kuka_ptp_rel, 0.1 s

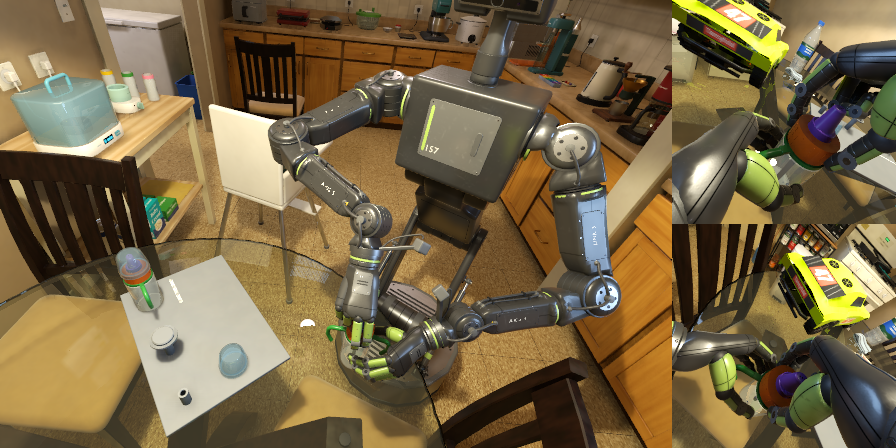R joints 77 19 -94 97 44 -62 63, 501 39 118, 0 2 -100, 90 45 1, 46, tips 12 16 124, 25 77 125, 7 78 126, -10 43 56, -22 42 51. L joints 19 35 -49 98 10 -16 103, 502 45 60, 22 -88 -42, -97 -24 0, 53, tips 14 -12 124, 22 -81 125, 5 -81 125, -12 -77 121, -28 -76 109. Torso joints 425. Base. Camera 855 182 693, -65 -42 -64, -60 80 8

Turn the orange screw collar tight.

R: PTP_REL {A1 0.10, A2 0.13, A3 -0.03, A4 0.09, A5 0.36, A6 0.32, A7 -0.71}
R: GRIP(38.2)
R: SET_thumb({thumb_x -5.0, thumb_y -14.1, thumb_z 2.0})
R: SET_index({index_x 1.9, index_y 7.0, index_z 1.0})
R: SET_middle({middle_x 0.0, middle_y 8.0, middle_z 1.9})
L: GRIP(38.2)
L: SET_thumb({thumb_x 1.7, thumb_y -0.9, thumb_z 0.1})
